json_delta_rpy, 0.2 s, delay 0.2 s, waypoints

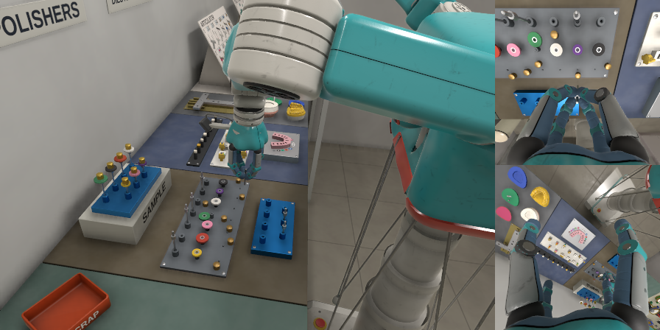R 355 -223 1182, 0 0 -100, 0 100 0, 126, tips 0 -73 123, 72 0 123, 0 72 123, -72 0 123. L 436 98 932, 1 -1 -100, 78 -63 1, 3, tips 0 8 123, 8 0 123, 0 -9 123, -8 0 123. Camera 293 676 1341, 20 -81 -55, -96 -26 4

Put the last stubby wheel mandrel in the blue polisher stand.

{"right": {"position": {"x": -0.5, "y": -0.1, "z": -0.2}}, "left": {"position": {"x": -52.2, "y": 14.4, "z": -0.3}, "rotation": {"roll": 0.1, "pitch": 0.2, "yaw": 0.3}, "grip": 0.00, "thumb": {"thumb_x": 0.0, "thumb_y": -7.3, "thumb_z": -3.5}, "index": {"index_x": -10.2, "index_y": 0.0, "index_z": -6.2}, "middle": {"middle_x": 0.0, "middle_y": 10.2, "middle_z": -5.2}, "ring": {"ring_x": 10.1, "ring_y": 0.0, "ring_z": -5.5}}}
